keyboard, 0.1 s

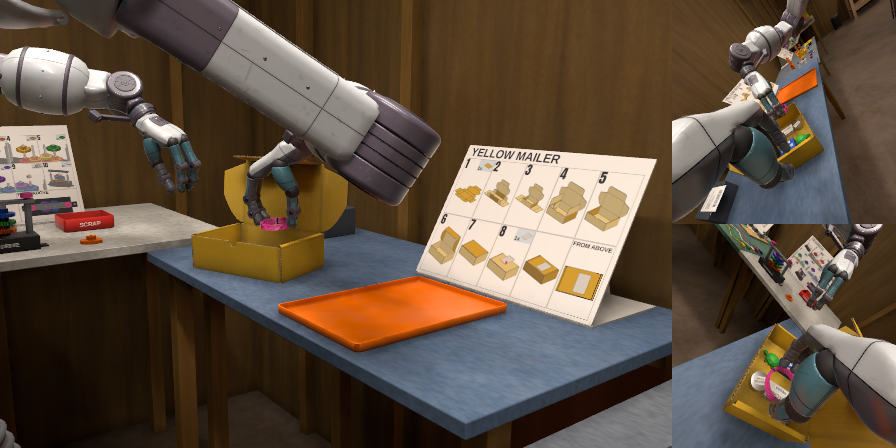R -126 240 1340, 7 99 8, -84 1 54, 59, tips 22 17 153, 30 96 154, 5 96 154. L -361 189 1476, 21 98 0, -83 17 53, 20, tips 21 -38 153, 30 -78 154, 6 -78 154. Base. Camera 362, 0 19 98, 100 0 0

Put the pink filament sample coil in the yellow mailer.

R> a2 f1 w2 x15
